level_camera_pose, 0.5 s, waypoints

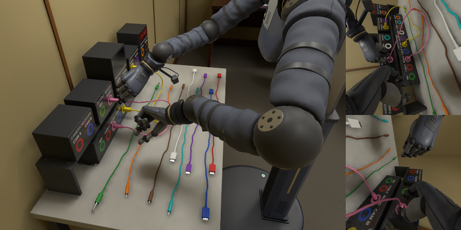R -189 504 742, -74 67 12, -17 -1 -99, 7, tips 15 31 124, 16 62 125, 6 43 71, -10 40 63, -21 40 58. L -105 532 574, -69 66 -29, 39 0 -92, 12, tips 15 -27 124, 15 -66 126, 7 -43 74, -10 -40 66, -21 -39 60. Base. Camera 673, 0 61 79, 100 0 0
R453626436426567512483499401007t500500500i500500500m500500500r500500500l500500500 L474633394431566471539500408012t500500500i500500500m500500500r500500500l500500500 B500500500

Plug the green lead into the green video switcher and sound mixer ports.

R471622433430567525466499406013t500496500i499505500m500500503r500500502l500500501 L475634389434565463550501413013 B500500501
